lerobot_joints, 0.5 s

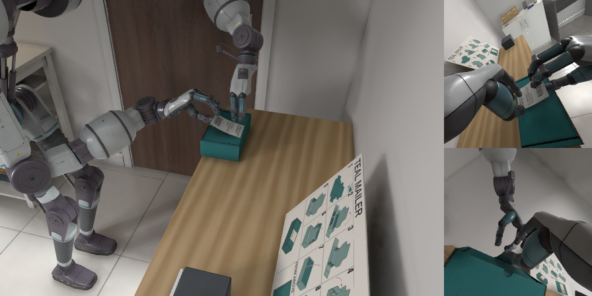R joints 28 6 -53 103 -90 -57 88, 645 125 917, 93 -4 -38, 37 -8 92, 26, tips 21 35 153, 30 81 155, 6 81 155. L joints 120 43 -123 92 -48 37 121, 724 149 921, 0 0 -100, -17 98 0, 24, tips 22 -36 153, 30 -80 154, 6 -80 154. Torso joints 497. Base. Camera 938 -922 1593, -19 77 -60, 97 25 2
{"right_j1.pos": 28.1, "right_j2.pos": 6.0, "right_j3.pos": -52.8, "right_j4.pos": 102.8, "right_j5.pos": -90.0, "right_j6.pos": -57.3, "right_j7.pos": 87.8, "right_grip.pos": 22, "right_thumb_x.pos": 21.1, "right_thumb_y.pos": 34.6, "right_thumb_z.pos": 153.4, "right_index_x.pos": 30.0, "right_index_y.pos": 80.9, "right_index_z.pos": 154.9, "right_middle_x.pos": 5.9, "right_middle_y.pos": 80.8, "right_middle_z.pos": 154.7, "left_j1.pos": 119.6, "left_j2.pos": 43.4, "left_j3.pos": -123.4, "left_j4.pos": 91.6, "left_j5.pos": -48.1, "left_j6.pos": 36.6, "left_j7.pos": 120.7, "left_grip.pos": 20, "left_thumb_x.pos": 21.5, "left_thumb_y.pos": -35.8, "left_thumb_z.pos": 153.5, "left_index_x.pos": 29.7, "left_index_y.pos": -80.2, "left_index_z.pos": 154.4, "left_middle_x.pos": 5.8, "left_middle_y.pos": -80.5, "left_middle_z.pos": 154.2, "t1.pos": 496.9, "forward.pos": 0.0, "left.pos": 0.0, "turn_left.pos": 0.0}

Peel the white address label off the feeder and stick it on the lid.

{"right_j1.pos": 28.0, "right_j2.pos": 6.1, "right_j3.pos": -53.0, "right_j4.pos": 102.4, "right_j5.pos": -90.4, "right_j6.pos": -57.5, "right_j7.pos": 88.6, "right_grip.pos": 21, "right_thumb_x.pos": 21.4, "right_thumb_y.pos": 34.7, "right_thumb_z.pos": 153.7, "right_index_x.pos": 30.0, "right_index_y.pos": 81.0, "right_index_z.pos": 154.9, "right_middle_x.pos": 5.6, "right_middle_y.pos": 80.7, "right_middle_z.pos": 154.2, "left_j1.pos": 117.2, "left_j2.pos": 40.2, "left_j3.pos": -123.8, "left_j4.pos": 91.4, "left_j5.pos": -50.0, "left_j6.pos": 32.5, "left_j7.pos": 122.8, "left_grip.pos": 21, "left_thumb_x.pos": 21.1, "left_thumb_y.pos": -35.2, "left_thumb_z.pos": 153.1, "left_index_x.pos": 29.6, "left_index_y.pos": -80.3, "left_index_z.pos": 154.7, "left_middle_x.pos": 5.8, "left_middle_y.pos": -80.0, "left_middle_z.pos": 154.6, "t1.pos": 496.2, "forward.pos": 0.0, "left.pos": 0.0, "turn_left.pos": 0.0}
